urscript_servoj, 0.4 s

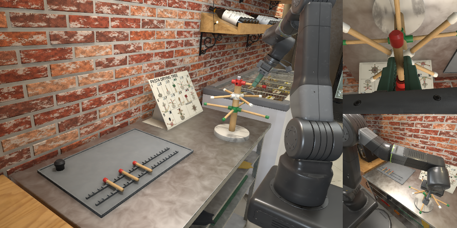R joints 58 33 70 24 66 109, 387 -469 302, 42 4 -91, -10 100 0, 11. Torso joints 539. Base. Camera 18 759 577, 54 -76 -35, -81 -59 5
servoj([1.0047, 0.5818, 1.2295, 0.4255, 1.1529, 1.9008])
rq_move(231)
set_torso([0.539])
set_base([0.000, 0.000, 0.0000])

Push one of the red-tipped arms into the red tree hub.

servoj([0.9774, 0.5931, 1.2116, 0.4201, 1.1477, 1.9305])
rq_move(255)
